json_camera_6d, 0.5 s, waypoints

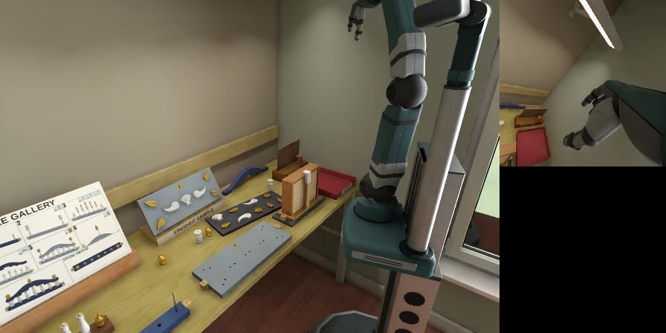R 380 -491 1057, -4 73 69, -5 -69 72, 45, tips 15 5 125, 16 86 125, 6 44 74. Base. Camera 833, -4 -91 -42
{"arm": {"position": [0.380, -0.491, 1.057], "rotation": [-0.998, 0.005, -0.059, -0.046, -0.687, 0.725], "gripper": 0.045, "thumb": [0.015, 0.005, 0.125], "index": [0.016, 0.086, 0.125], "middle": [0.006, 0.044, 0.074]}, "base": [0.000, 0.000, 0.000]}

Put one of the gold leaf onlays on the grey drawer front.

{"arm": {"position": [0.320, -0.402, 1.101], "rotation": [-0.981, 0.037, -0.189, -0.186, -0.431, 0.883], "gripper": 0.026, "thumb": [0.015, 0.018, 0.124], "index": [0.016, 0.073, 0.125], "middle": [0.006, 0.044, 0.074]}, "base": [0.000, 0.000, 0.000]}
